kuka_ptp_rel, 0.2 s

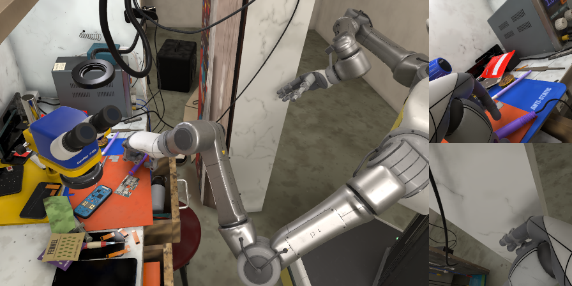R joints 87 51 -59 140 -121 95 1, 475 -22 791, 42 74 -53, 61 -66 -43, 104, tips 9 -10 133, 25 112 135, 7 113 135, -11 113 131. L joints 25 44 7 115 25 -88 32, 653 501 735, 31 5 -95, -90 -31 -31, 16, tips 16 -28 122, 18 -74 124, 7 -47 80, -11 -44 71. Torso joints 389. Camera 127 923 1360, 43 -64 -64, -80 -60 7

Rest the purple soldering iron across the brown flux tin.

R: PTP_REL {A1 -0.01, A2 -0.02, A3 -0.02, A4 -0.06, A5 -0.01, A6 -0.03, A7 -0.04}
L: PTP_REL {A1 -0.15, A2 -0.13, A3 -0.09, A4 -0.09, A5 -0.16, A6 0.24, A7 -0.01}
L: GRIP(11.1)
L: SET_thumb({thumb_x 1.2, thumb_y -5.2, thumb_z -0.1})
L: SET_index({index_x 1.1, index_y 5.1, index_z -0.1})
